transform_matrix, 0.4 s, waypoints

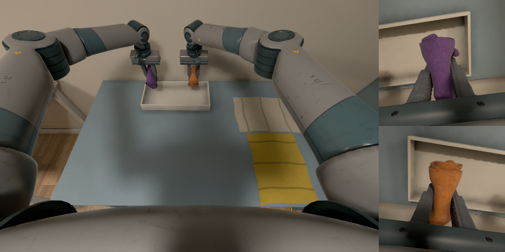R 790 -20 1005, 12 0 -99, 1 100 0, 28. L 790 205 1004, 12 0 -99, 0 100 0, 30. Base. Head 0 58. Camera 127 1 1580, 53 0 -85, 0 -100 0
right matrix: -0.992 0.006 0.123 0.790 0.006 1.000 0.001 -0.020 -0.123 0.001 -0.992 1.005; gripper: 0.028
left matrix: -0.992 0.003 0.123 0.790 0.003 1.000 0.000 0.205 -0.123 0.001 -0.992 1.004; gripper: 0.030
base: 0.000 0.000 0.000
head: 0.000 1.011

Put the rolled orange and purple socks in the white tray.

right matrix: -0.992 0.006 0.123 0.790 0.007 1.000 0.001 -0.020 -0.123 0.002 -0.992 0.896; gripper: 0.027
left matrix: -0.992 0.003 0.122 0.791 0.003 1.000 0.000 0.205 -0.122 0.001 -0.992 0.896; gripper: 0.029
head: 0.002 1.011
